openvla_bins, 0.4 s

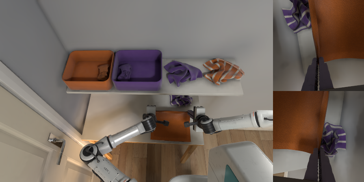R 326 131 1124, -5 -12 99, 0 -99 -12, 4. L 106 128 1149, 18 -12 98, 0 99 12, 5. Base. Camera 1923, -8 -51 -86

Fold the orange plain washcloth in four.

128 122 133 130 128 130 11 127 121 132 129 135 130 11 128 128 128
